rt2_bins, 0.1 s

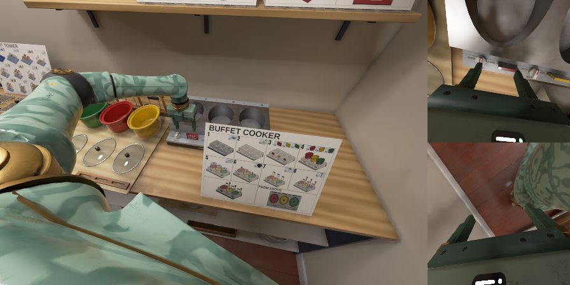R 84 -324 557, -26 0 -97, -1 100 0, 110. L 480 405 965, 3 1 -100, 33 -94 0, 70. Base. Head 30 50. Camera 105 38 1461, 56 32 -77, 50 -87 0

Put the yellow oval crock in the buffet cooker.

0 128 128 128 128 128 128 0 125 145 131 130 122 127 93 128 128 128 128 128
